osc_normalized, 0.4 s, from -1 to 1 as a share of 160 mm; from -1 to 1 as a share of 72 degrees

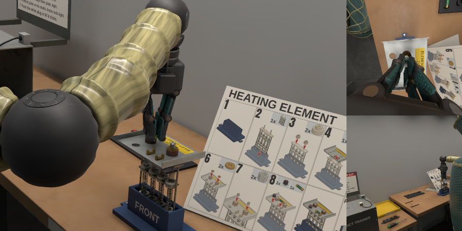R 716 -302 217, -1 2 -100, 98 -21 -1, 9. Camera 169 -1254 646, 49 80 -34, 86 -50 9

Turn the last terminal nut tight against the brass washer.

[-0.072, 0.053, -0.003, -0.005, 0.007, -0.591, 1.00]
